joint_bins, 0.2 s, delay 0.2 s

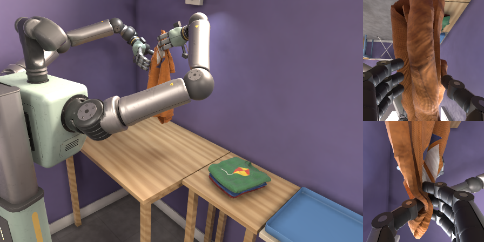R joints 129 57 -92 87 -50 53 -6, 580 -170 560, 24 88 -42, -97 23 -8, 2, tips 0 -6 143, 23 6 145, 0 13 147, -23 7 145. L joints 114 15 -94 56 -48 67 -26, 609 -97 452, -25 -84 -47, 95 -30 3, 57, tips 0 37 145, 23 -38 147, 0 -38 147, -23 -38 147. Torso joints 674. Base. Camera -514 -851 788, 80 41 -43, 48 -87 6

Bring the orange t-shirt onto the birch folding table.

128 128 128 128 128 128 128 0 128 128 128 128 128 128 128 128 128 128 128 128 127 127 129 129 128 126 129 115 128 128 128 128 128 128 128 128 128 128 129 128 128 128 128 128
